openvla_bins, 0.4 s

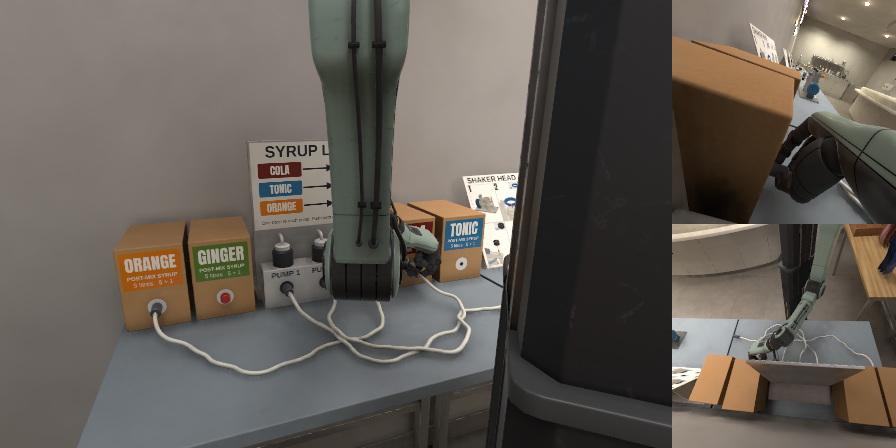R 210 118 1003, 10 82 56, 97 -20 12, 10, tips 14 42 148, 29 71 150, 1 72 150, -13 51 68. Base. Camera 438, -1 -97 -26

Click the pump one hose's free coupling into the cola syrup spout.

119 124 139 129 127 128 0 128 128 128 128 128 128 128 128 128 128 128 128 128 128 128
